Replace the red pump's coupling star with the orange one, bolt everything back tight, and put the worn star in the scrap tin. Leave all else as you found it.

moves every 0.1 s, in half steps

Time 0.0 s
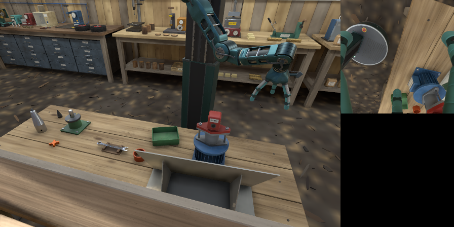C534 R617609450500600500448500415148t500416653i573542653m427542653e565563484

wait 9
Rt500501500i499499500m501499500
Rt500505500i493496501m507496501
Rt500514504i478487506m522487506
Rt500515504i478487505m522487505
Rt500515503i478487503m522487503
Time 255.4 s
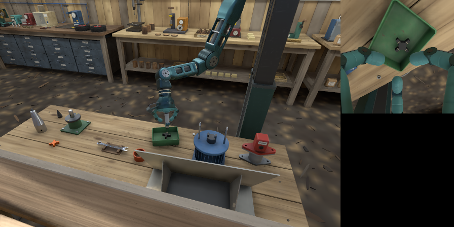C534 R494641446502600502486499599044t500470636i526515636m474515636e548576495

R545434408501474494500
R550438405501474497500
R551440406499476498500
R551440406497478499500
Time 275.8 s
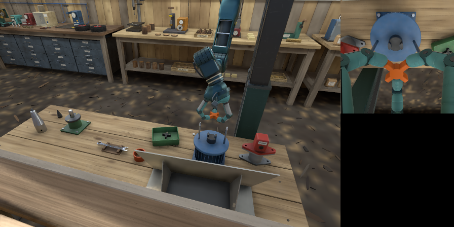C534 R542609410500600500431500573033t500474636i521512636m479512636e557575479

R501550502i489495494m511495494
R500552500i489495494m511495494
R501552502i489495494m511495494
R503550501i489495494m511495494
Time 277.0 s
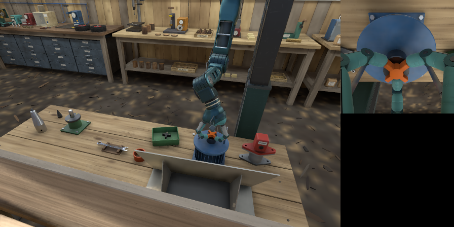C534 R543635411500600500431500573033t500474636i521512636m479512636e559577483

Ri489495494m511495494
Ri489495494m511495494
Ri489495494m510495494
Rt500506496i490496494m509496495
Rt500505497i492497496m508497496
Rt500502499i497499499m503499499
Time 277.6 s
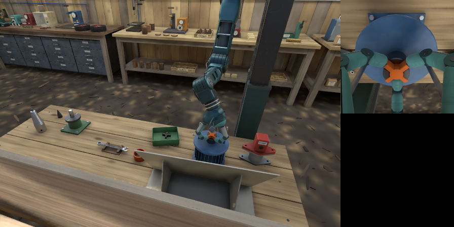C534 R543636411500600500431500573033t500474636i521512636m479512636e559577483

Rt500499500i501500500m500500501
Ri501501500m499501500
R500502500t500498500i502501500m498501500
Rt500497500i502501500m498501500
Rt500494501i506503500m494504500
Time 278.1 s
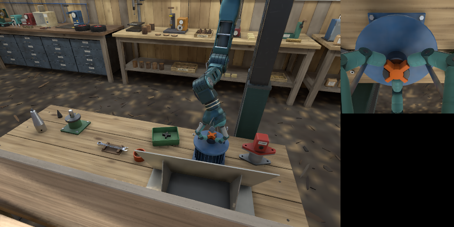C534 R543636411500600500431500573038t500471636i523514636m478513635e559577483

Rt500494502i506503501m492505502
Rt500497502m491505503
Rt500499501i502501501m492504503
Rm494504503
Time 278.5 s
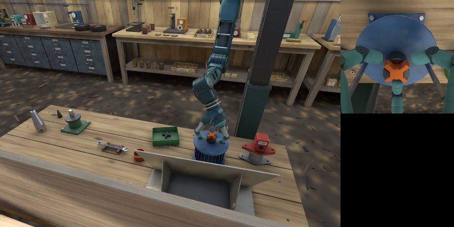C534 R543635411500600500431500573050t500467638i528516637m471517636e559577483

Rm494503504
hold
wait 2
R501492502
R501478502m496502504
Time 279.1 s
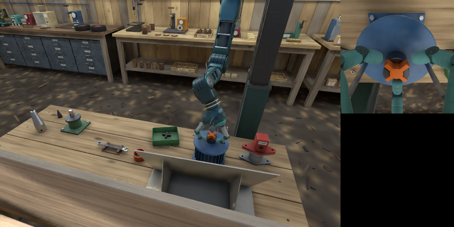C534 R543635411500600501431500573051t500467638i528516637m470517638e559577483

R500468500m501499500
R501466502m504498498
R500458500
R500450500
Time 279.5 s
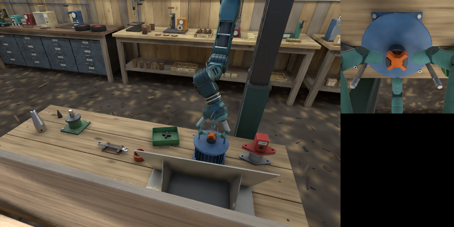C534 R543627411500600500431500573051t500467638i529516637m470517638e559577483

R500442500
R500442500
R500462500
hold
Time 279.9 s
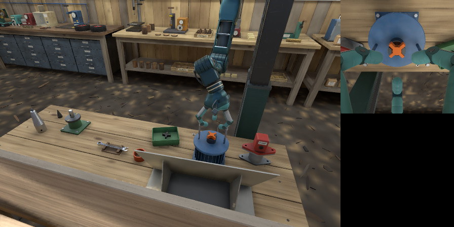C534 R543617411500600500431500573050t500467638i529516637m470517638e558576481

hold
hold
R541508485499490503500t500497505i506503508m496503507
R582516475498482504500t500489514i507504513m491505514
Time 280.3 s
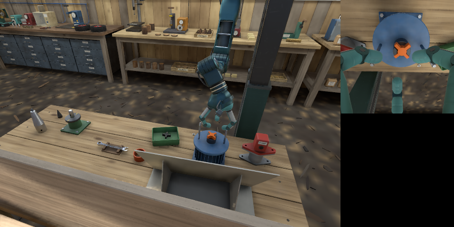C534 R549617409499600500428499569056t500465641i532518642m468518642e559576481

R603522475496480505500t500485514i511506512m487507513
R605522478496484505500t500482509i515509508m486508508
R604522486498490504500t500484502i517510503m486508502
R600522496500498500500
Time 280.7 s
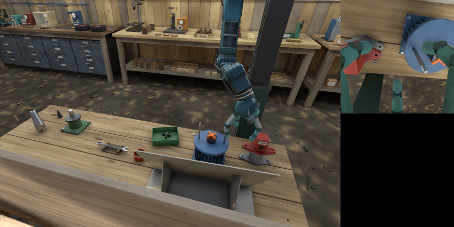C534 R568621405496600498422498562091t500446653i546527652m453527653e567577480

R600522506501506497500i507504500
R600522513502514496500t500497500m497502500
R600522520501520494500t500498500
R592522523500520493500
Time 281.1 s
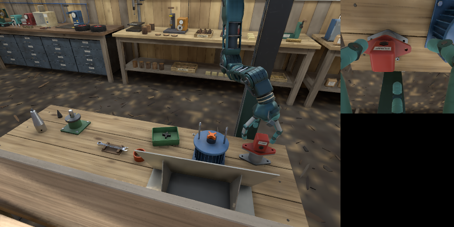C534 R593627408498600500429499570106t500439653i553531652m447531653e574579484

R558512515499514496500
R519504507
R500500500
hold
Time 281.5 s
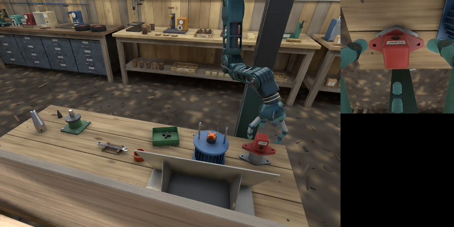C534 R598628409499600500432500573106t500439652i553531652m447531653e576579487

hold
hold
R503528501500498500500
R504558499500496500500
